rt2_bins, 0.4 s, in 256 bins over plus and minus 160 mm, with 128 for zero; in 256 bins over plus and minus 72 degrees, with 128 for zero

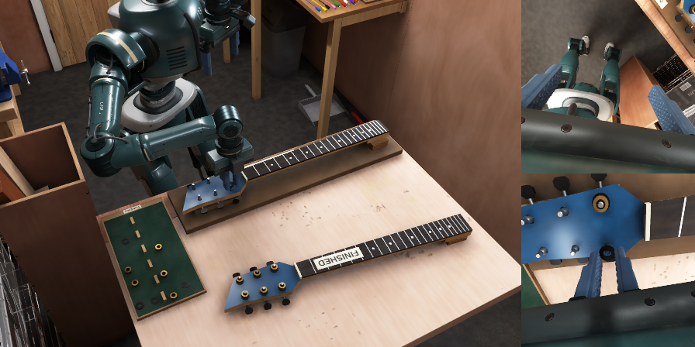R 459 -261 1047, 0 0 -100, 41 91 0, 18. L 284 -52 1245, 0 0 -100, 0 -100 0, 110. Base. Camera 1033 -986 2036, -38 58 -72, 83 56 0

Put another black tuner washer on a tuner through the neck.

0 128 128 120 128 128 128 231 128 128 128 128 128 128 0 128 128 128
